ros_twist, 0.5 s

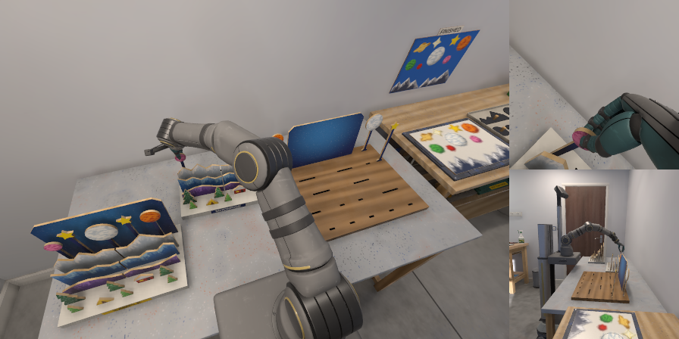R 645 211 177, 3 3 -100, 100 -2 3, 4, tips 13 31 105, 17 47 105, 4 47 105. Base. Head -18 49. Camera 14 135 760, 62 -20 -75, -31 -95 0

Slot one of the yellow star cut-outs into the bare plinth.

twist: {linear: {x: 0.000, y: 0.000, z: 0.000}, angular: {x: 0.00, y: 0.00, z: 0.00}}
gripper: {position: 0.017}
thumb: {thumb_x: 0.000, thumb_y: -0.014, thumb_z: 0.000}
index: {index_x: 0.000, index_y: 0.014, index_z: 0.000}
middle: {middle_x: 0.000, middle_y: 0.011, middle_z: 0.000}
cmd_vel: {linear: {x: 0.000, y: 0.000}, angular: {z: 0.000}}
head: {pan: 0.00, tilt: 0.00}
